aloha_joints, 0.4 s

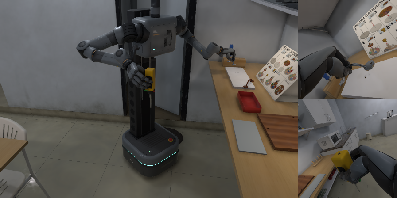R joints -50 56 24 144 11 -30 121, 471 -379 266, 71 51 -49, 61 -79 7, 36, tips 23 19 124, 26 71 125, 6 70 124, -14 68 121. L joints -50 55 10 128 -23 -74 103, 340 584 129, 20 49 -85, -33 -78 -53, 0, tips 17 -39 124, 24 -50 125, 6 -50 124, -13 -41 60. Torso joints 679. Base. Camera 1232 -998 702, -68 55 -48, 63 78 -1
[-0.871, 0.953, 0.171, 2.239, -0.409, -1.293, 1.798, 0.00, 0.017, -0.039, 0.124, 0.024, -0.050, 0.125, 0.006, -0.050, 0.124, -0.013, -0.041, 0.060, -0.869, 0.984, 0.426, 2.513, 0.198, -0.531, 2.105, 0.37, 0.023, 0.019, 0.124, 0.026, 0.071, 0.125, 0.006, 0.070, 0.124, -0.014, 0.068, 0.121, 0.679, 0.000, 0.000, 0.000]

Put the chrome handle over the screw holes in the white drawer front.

[-0.850, 0.959, 0.158, 2.233, -0.405, -1.305, 1.793, 0.00, 0.018, -0.045, 0.122, 0.024, -0.045, 0.123, 0.006, -0.050, 0.123, -0.013, -0.041, 0.060, -0.863, 0.992, 0.425, 2.505, 0.205, -0.532, 2.107, 0.21, 0.025, 0.049, 0.116, 0.025, 0.054, 0.120, 0.006, 0.062, 0.121, -0.015, 0.065, 0.120, 0.679, 0.001, 0.000, 0.024]
